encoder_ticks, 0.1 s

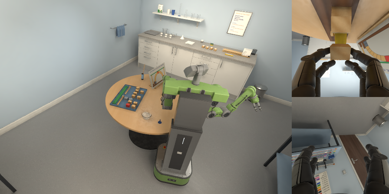R joints 70 9 65 79 128 138 67, 267 -712 342, 24 -66 -71, 94 -3 34, 126, tips 18 -74 147, 18 74 147, -18 74 147, -18 -74 147. L joints 6 7 47 66 45 -82 -89, 735 185 189, 78 -25 -57, 31 95 1, 41, tips 18 28 147, 18 -29 147, -18 -21 145, -18 21 145. Torso joints 609. Base. Camera -1183 252 1332, 79 11 -61, 18 -98 6
2848,2146,2793,2942,3504,3617,2808,126,18,-74,147,18,74,147,-18,74,147,-18,-74,147,2122,2130,2583,2803,2557,1117,1030,41,18,28,147,18,-29,147,-18,-21,145,-18,21,145,609,0,0,2048

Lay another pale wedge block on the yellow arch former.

2848,2146,2793,2942,3503,3617,2808,126,18,-74,147,18,74,147,-18,74,147,-18,-74,147,2123,2127,2572,2802,2558,1135,1019,26,18,25,146,18,-24,146,-18,-24,145,-18,25,146,609,0,0,2048
